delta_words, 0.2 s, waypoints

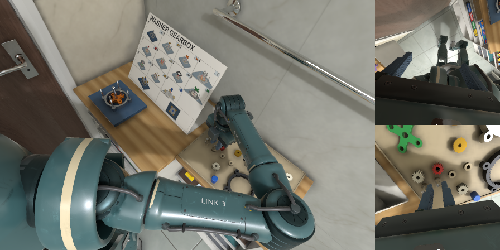R 153 624 359, 0 100 0, 53 0 -85, 20. L -593 226 286, 0 100 0, 100 0 2, 110. Base. Camera 679, 6 82 57, 100 -8 0

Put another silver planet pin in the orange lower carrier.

R right 1 down 16 tipaway 0 L right 0 B500500500
